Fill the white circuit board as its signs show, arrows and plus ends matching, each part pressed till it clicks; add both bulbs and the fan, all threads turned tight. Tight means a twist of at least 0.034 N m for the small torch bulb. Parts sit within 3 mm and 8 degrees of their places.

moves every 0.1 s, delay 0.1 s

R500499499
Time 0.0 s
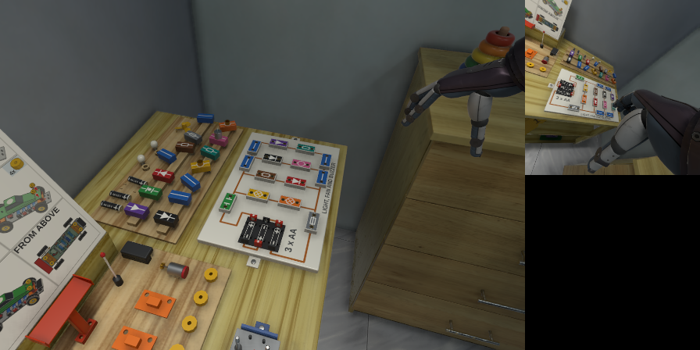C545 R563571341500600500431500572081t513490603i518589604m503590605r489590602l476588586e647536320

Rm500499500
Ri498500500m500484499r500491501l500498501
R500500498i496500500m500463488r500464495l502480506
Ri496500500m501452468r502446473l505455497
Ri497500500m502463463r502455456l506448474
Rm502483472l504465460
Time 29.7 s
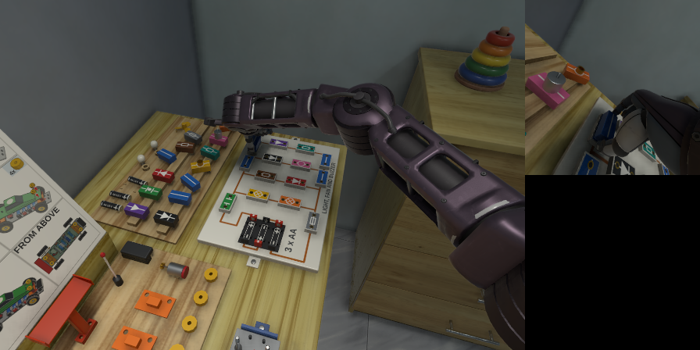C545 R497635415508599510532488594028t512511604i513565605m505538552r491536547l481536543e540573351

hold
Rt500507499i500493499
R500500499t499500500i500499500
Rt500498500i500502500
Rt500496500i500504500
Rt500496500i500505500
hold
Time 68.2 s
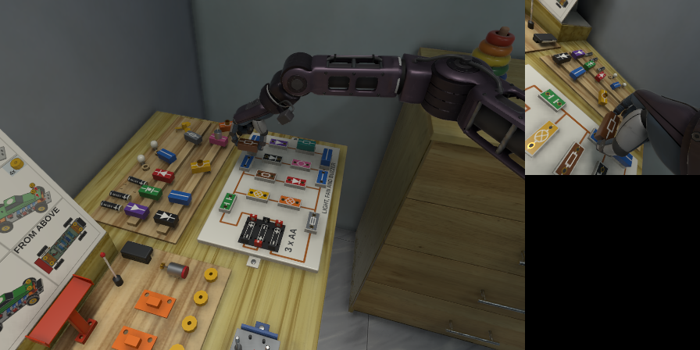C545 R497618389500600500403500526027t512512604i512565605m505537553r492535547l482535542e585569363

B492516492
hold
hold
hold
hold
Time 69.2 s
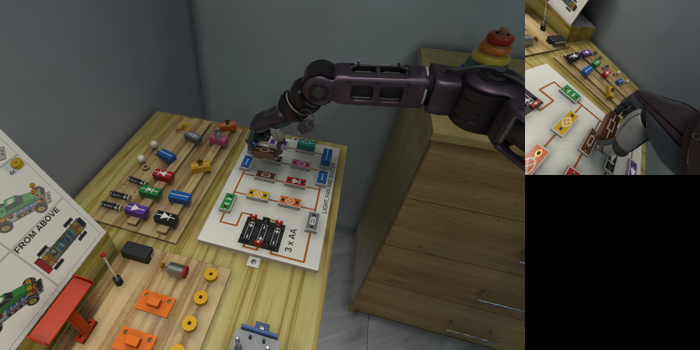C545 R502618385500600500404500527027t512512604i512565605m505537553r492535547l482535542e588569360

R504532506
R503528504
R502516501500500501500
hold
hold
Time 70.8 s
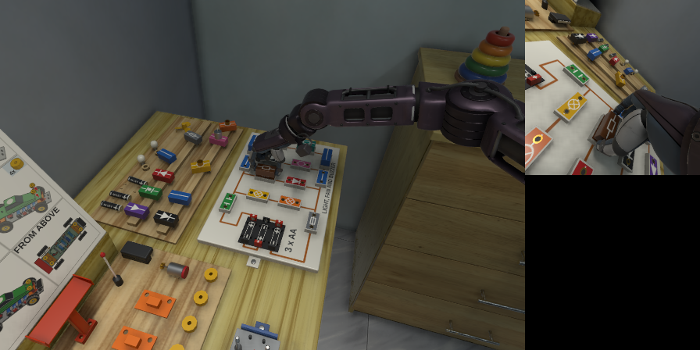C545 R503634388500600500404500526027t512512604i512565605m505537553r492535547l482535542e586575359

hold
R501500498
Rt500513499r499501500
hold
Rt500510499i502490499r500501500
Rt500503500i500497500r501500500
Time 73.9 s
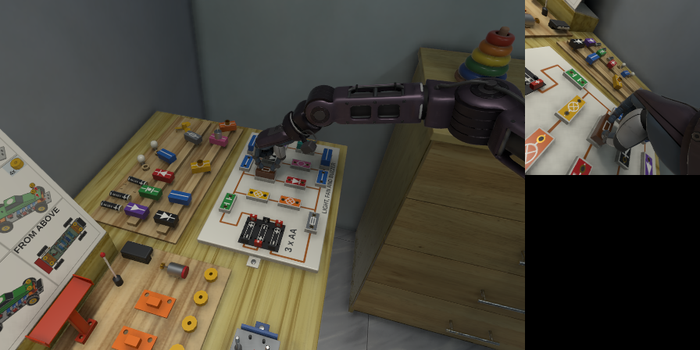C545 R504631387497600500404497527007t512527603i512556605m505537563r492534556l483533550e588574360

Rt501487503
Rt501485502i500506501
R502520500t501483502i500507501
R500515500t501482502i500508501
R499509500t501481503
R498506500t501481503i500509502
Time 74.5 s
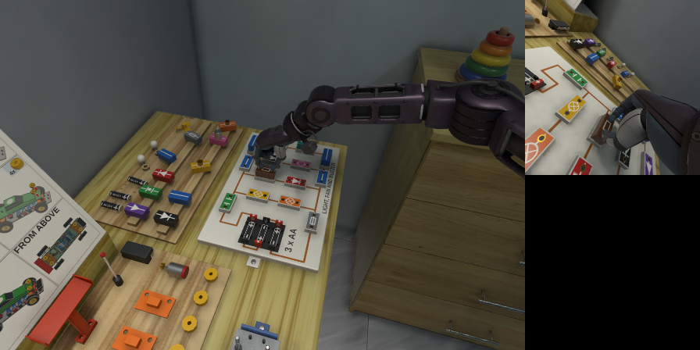C545 R504631387498600500404498527009t512525603i513555605m505537563r492534556l483533550e588574360

R498502500t501482502i499510502
R500496499500502499500t501484501
R500489500500506499500t500498499i500512500e502491501
R502478503501514500500t499496499i500516499
R505470504501520500500t499498499i500509499
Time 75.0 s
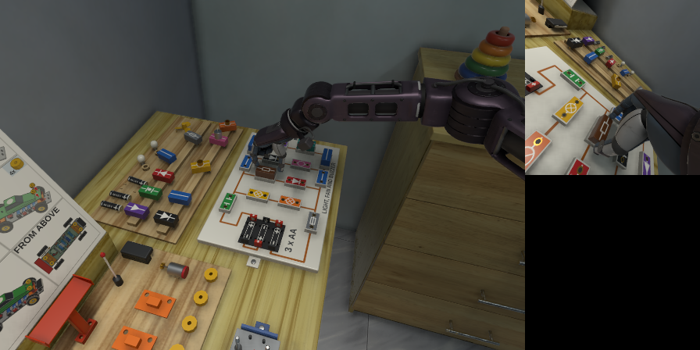C545 R504628388500600499405500532032t513508605i513568606m505537563r492534556l483533550e589571360

R506471505500521500500i500503499
R505477505500518500500
R503487503500511500500
hold
hold
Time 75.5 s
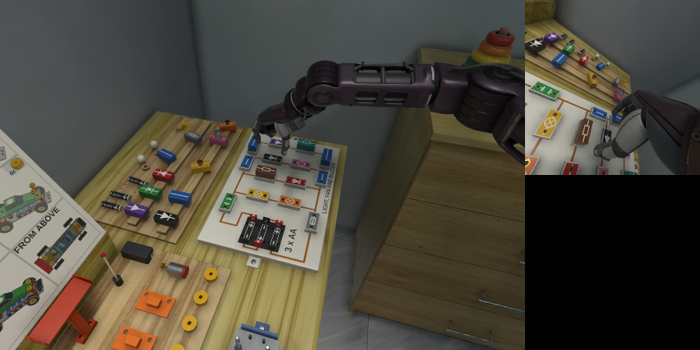C545 R506617391500600500418500558037t513505605i513573605m505537563r492534556l483533550e590568360

hold
B502497501
B507489506
R500500500 B513477512
B520465518
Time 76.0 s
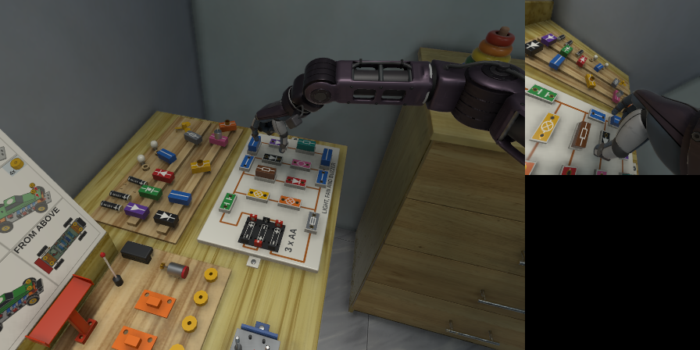C545 R502616393499600500417499556037t513505605i513573605m505537563r492534556l483533550e586568364

B526456522
B531450526
B534446528
B534446529
B532448527
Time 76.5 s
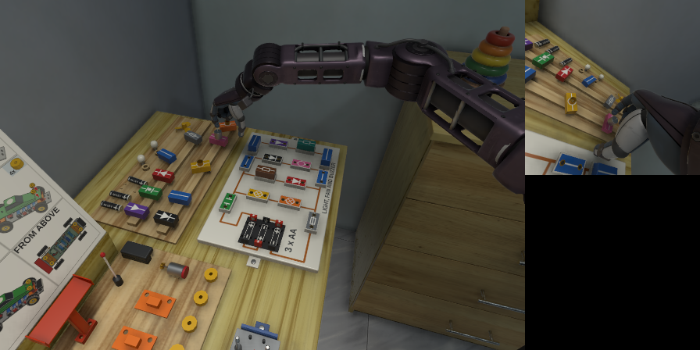C545 R474617409500600500412500548037t513505605i513573605m505537563r492534556l483533550e562568387

B528452525
B523460520
B518470516
B511482510
hold
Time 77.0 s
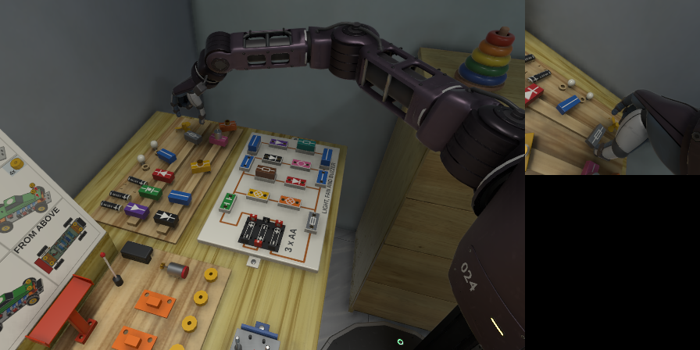C545 R454618418500600500409500542037t513505605i513573605m505537563r492534556l483533550e543568403

hold
hold
hold
hold
hold
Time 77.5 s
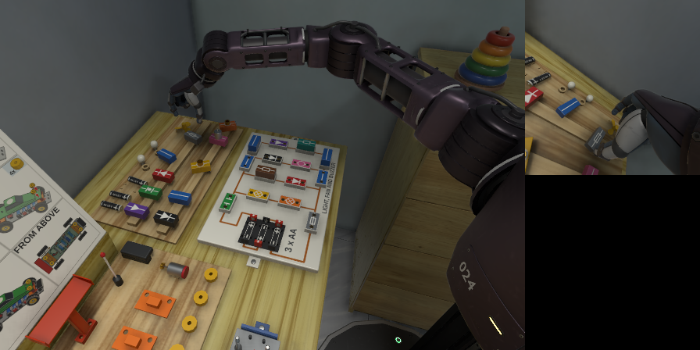C545 R454617418500600500409500542037t513505605i513573605m505537563r492534556l483533550e543568403

hold
R502508506500506500500
R503517512500511500500
R502522511500511500500
R501521506500508500500
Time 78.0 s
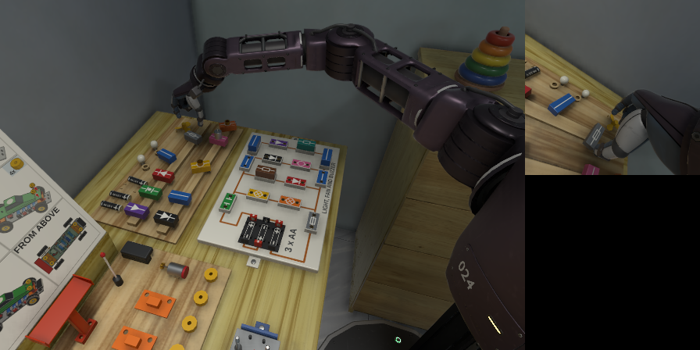C545 R455623421500600499415500552037t513505605i513573605m505537563r492534556l483533550e542570402

R501513502501505500500
hold
hold
R501499499
R501500499
R501505499
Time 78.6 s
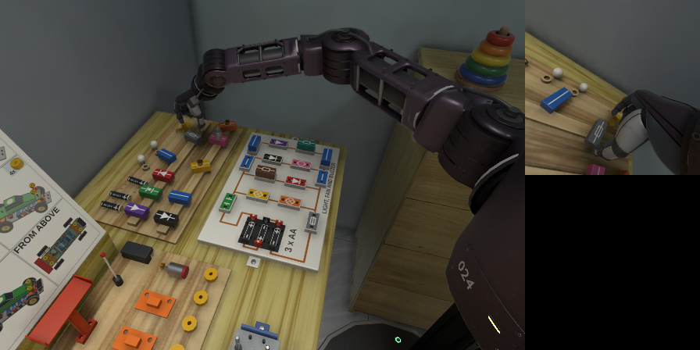C545 R455626422500600500417500556037t513505605i513573605m505537563r492534556l483533550e541571402

R501511499
R500514499
R500514499
R501514499
R501514499t500505500i500494500
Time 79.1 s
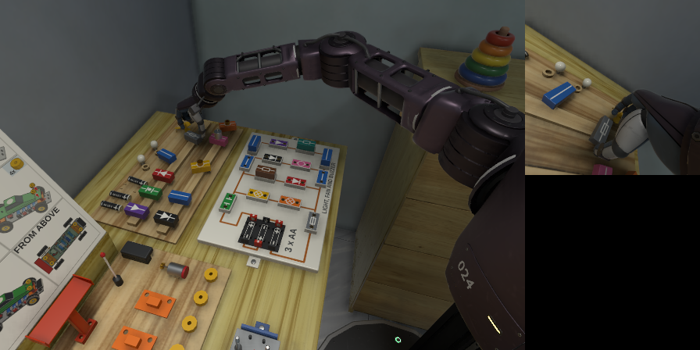C545 R455633422500600500417500556037t513505605i513573605m505537563r492534556l483533550e540573401

R501510499
R501506499t500505500i500494500
Rt500504500i500495500
R500500499t500504500i500495500
Rt500499500i500499500
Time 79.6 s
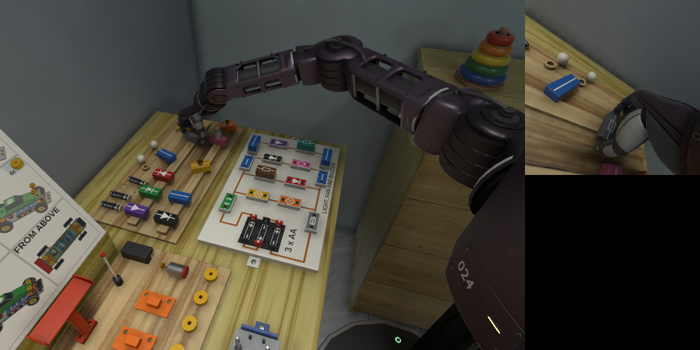C545 R455637422500600500417500556029t512510605i513566605m505537563r492534556l483533550e539574401

Rt500505500i500496500m500500499r500500499l500500499
R501498499t501510499i501491499m500500497r500500497l500500498
R501492499t501513499i501488499
R501484499m500500497l500500498
R501472499t501513498i501487498m500500497r500500498l501500498
R501463499500501500500r500500498
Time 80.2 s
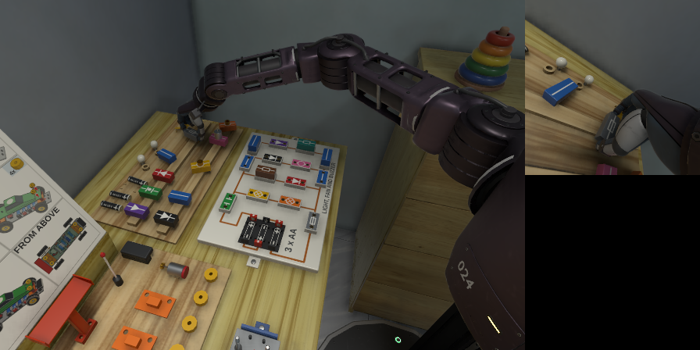C545 R455631422500600500417500556027t513511605i512565606m505537559r492534553l482533548e540572402

R500462497500507500500m500500497r500500498l501500498
R498466494500514500500r500500498l500500498e495485496
R495472492500518500500e488486493
R495478491500519500500m500500498r500500498l500500498
R497487493500513500500
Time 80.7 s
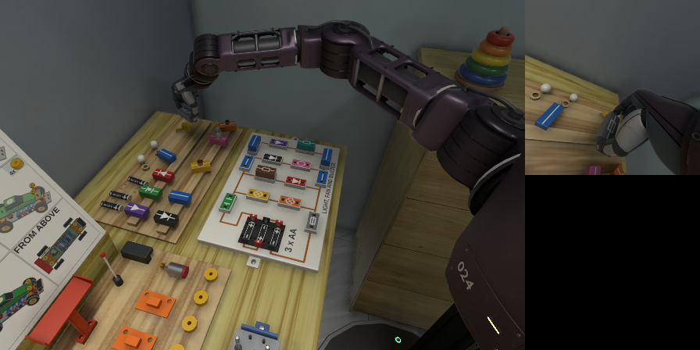C545 R453615420500600500432500573027t513511604i512565605m505537556r492534550l482533545e538566400

R499495497
Rt500513498m500501498r500501498l500501499
hold
hold
B500504497
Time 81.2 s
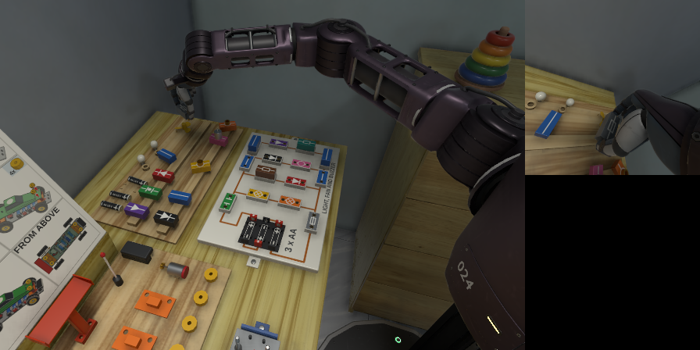C545 R453614419500600500436500576028t512511604i512565605m506538553r492535548l482534543e536566399

Rr499501499l500501499 B500511492
B500520486
B500528480
B500536474
B501543468
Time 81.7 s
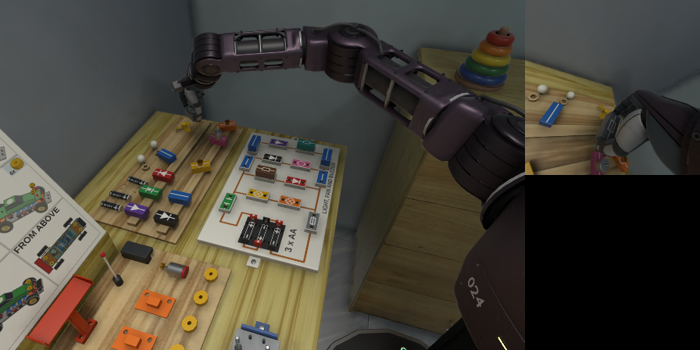C545 R460614416500600500440500580028t512511604i512565605m506538553r491535547l482535543e543566391

B501549464
B502555460
B502560456
B502565452
B502568450
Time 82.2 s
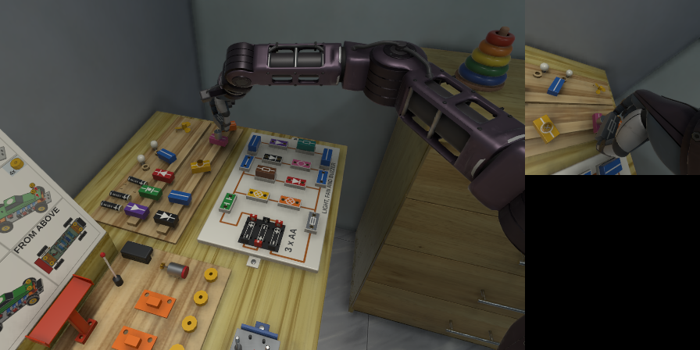C545 R481614406500600500453500588028t512511604i512565605m506538553r491535547l482535543e558566369

B503572448
B503573446
B503573446
B503574446
B503573447
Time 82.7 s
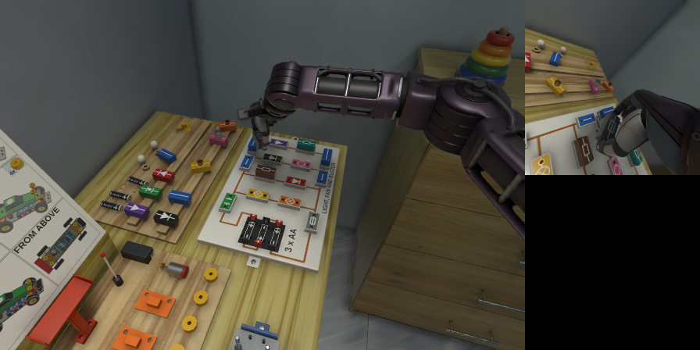C545 R504614388500600500471500596028t512511604i512565605m506538553r491535547l482535543e573566337

B502570448
B502567450
B502564453
B502560457
B502554460
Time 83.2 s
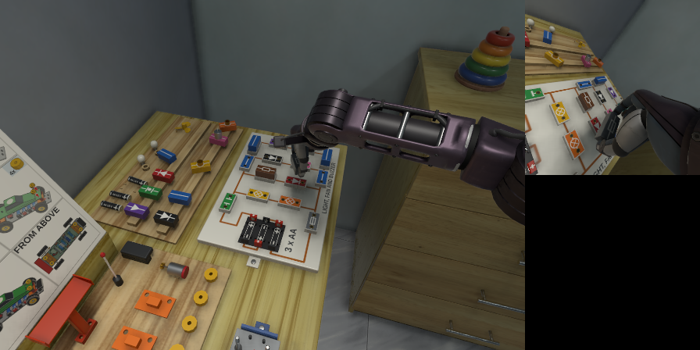C545 R522614368500600500488500599028t512511604i512565605m506538553r491535547l482535543e581566305

B501548465
B501541470
B500535475
B500526480
B500518486
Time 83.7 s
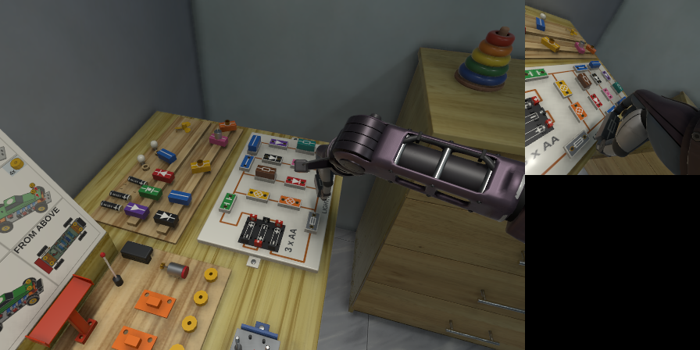C545 R530614355500600500498500600028t512511604i512565605m506538553r491535547l482535543e583566286

B500510492
hold
hold
hold
hold
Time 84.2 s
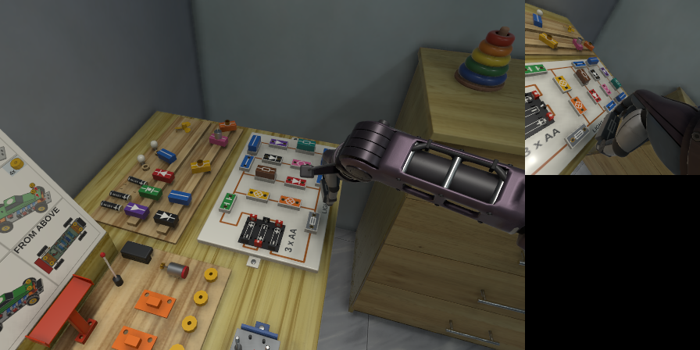C545 R532614354500600500500500600028t512511604i512565605m506538553r491535547l482535543e583566284

hold
R497507498500505500500
R495518498501510500500
R492528498501516500500
R490533498501519500500
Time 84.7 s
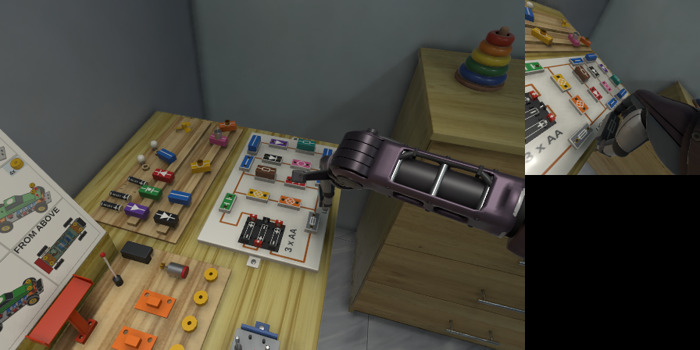C545 R530621353500600501513499599028t512511604i512565605m506538553r491535547l482535543e578568285

R492529498501515500500
R496522499500508500500
R499511499500504500500
hold
hold
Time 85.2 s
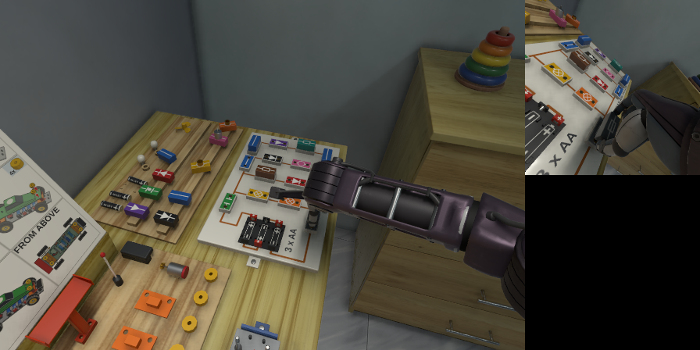C545 R528631353500600501528499596028t512511604i512565605m506538553r491535547l482535543e571572285

hold
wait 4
R500501499
R500503499500499499500
R500505499
R500504499
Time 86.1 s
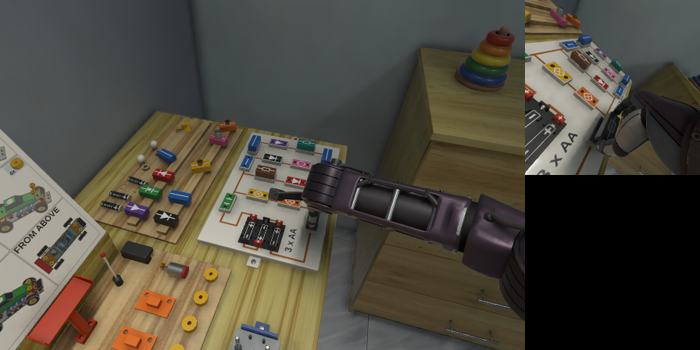C545 R528632353501600501527499596028t512511604i512565605m506538553r491535547l482535543e571572285

R501504499
R501504499
R500504499
R500503499
hold
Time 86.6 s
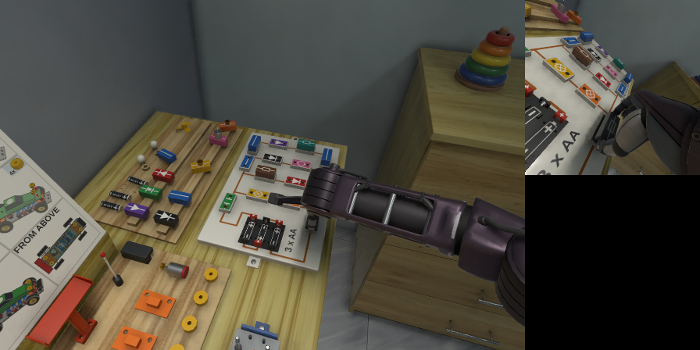C545 R528634354501600501527499596028t512511604i512565605m506538553r491535547l482535543e570573285

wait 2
Rt500507499i501493499
Rt500501500i500499500
Rt500498500i500502500
Rt500496500i500504500
Rt500495500i500506500m500499502r500500501l500500501
Rm500499505r500499505l500498504
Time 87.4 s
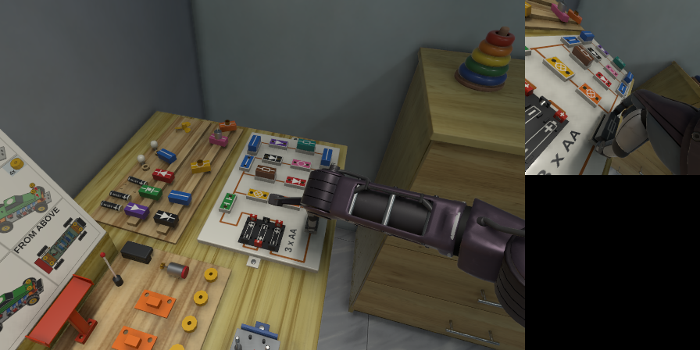C545 R528634354501600501527499596032t512508604i512568605m506538553r491535547l482535543e570573285

Rt500499500i500503500m500498506r500499504l500499503
Rm500499506l501499505
R500495498m500500505r500500502
R500489498i500499500l501499503
R500485498r500500502l500499502
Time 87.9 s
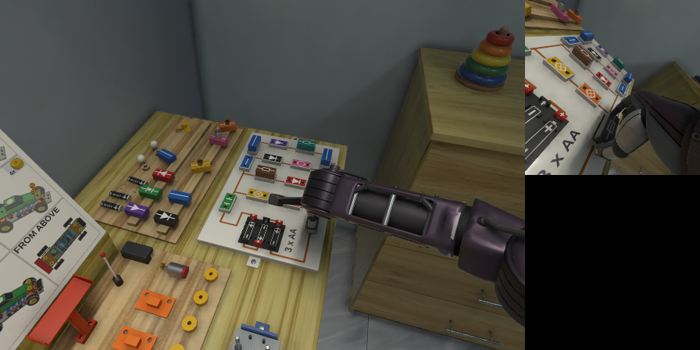C545 R528633353501600501527499596035t512506604i512572605m506536561r491534552l482533548e571573285

R500486498t500501500r500500502l500500501
R500491498t500512500i500489500r500500503l500500501
hold
Rt500512500i500489500
R500500499499500501500t501504499i501494499
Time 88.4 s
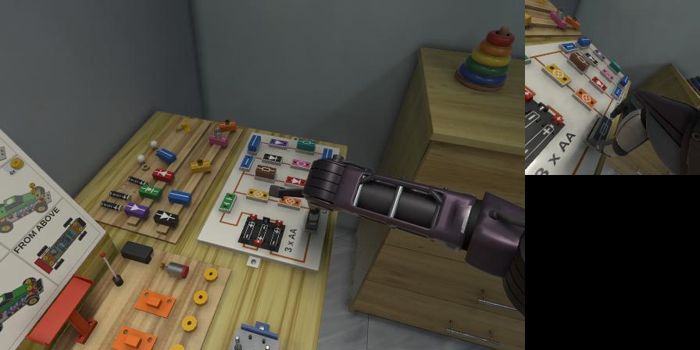C545 R528629353501600501527499596021t512516604i512562606m506536562r492534555l482533550e572571285

Rt502518496i503481495m500500498r500500498l500500499
R500501499t501502500i501494499m499500500r500499500l501500500
R500503498t501517495i502482494m500500499r500500499l500500499
R500506498t499494502i498509503m500500501r500500501l500500501
R500508497m500500501e499500500
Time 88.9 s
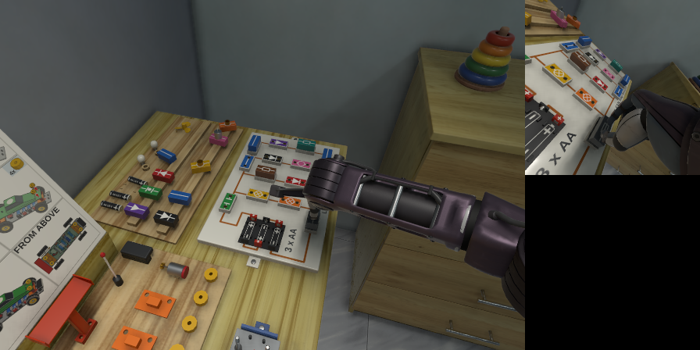C545 R528630353500600500527500596000t514530602i514545602m505536561r492534555l482533549e572572285

R500508497
R500511496t499491502i499511502
R500516496t500490502i499511502
R500518497t499489502i498512502
Rt499486502i498512502
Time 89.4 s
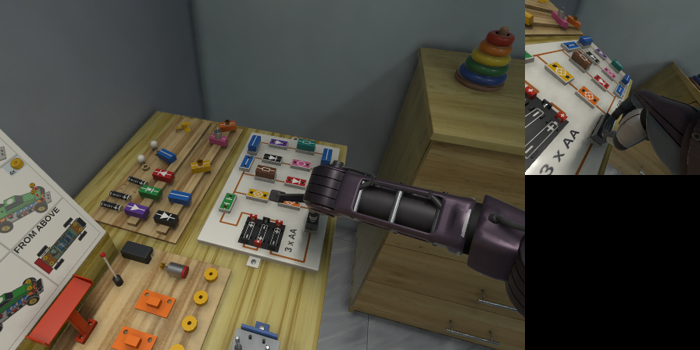C545 R527631352498600502527499596003t513529603i514552604m505536562r492534555l482533550e571572285

Rt499485503i498512502
Rt499484503i498513502
R501518499t500483503i498513502
Rt500483502i498514502
R501518500t500482502i498514502
R501515501t500478502i498517502
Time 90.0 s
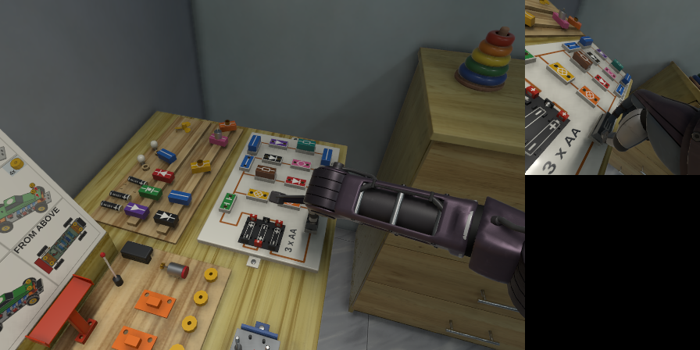C545 R527631352498600502527499596007t512526603i513554604m505536562r492534555l482533550e572572285

R501509502t500477502i498519502
R502504504t500488501i498520502
R502501505t500507500i498521502
R502496503499500499500t500512499i498520501
R500490500499498499500t500511499
